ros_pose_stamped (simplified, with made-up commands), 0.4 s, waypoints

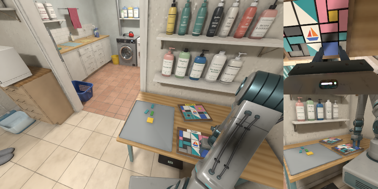R 330 -237 35, 0 0 -100, -23 -97 0, 49. Base. Camera 9 154 749, 78 4 -62, 5 -100 0
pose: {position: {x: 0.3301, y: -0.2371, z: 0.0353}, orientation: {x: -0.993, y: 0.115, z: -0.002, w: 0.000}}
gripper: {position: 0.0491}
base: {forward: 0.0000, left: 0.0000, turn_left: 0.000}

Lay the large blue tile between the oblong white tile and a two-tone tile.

pose: {position: {x: 0.3301, y: -0.2371, z: 0.0352}, orientation: {x: -0.993, y: 0.115, z: -0.002, w: 0.000}}
gripper: {position: 0.0641}
base: {forward: -0.0001, left: 0.0000, turn_left: 0.000}
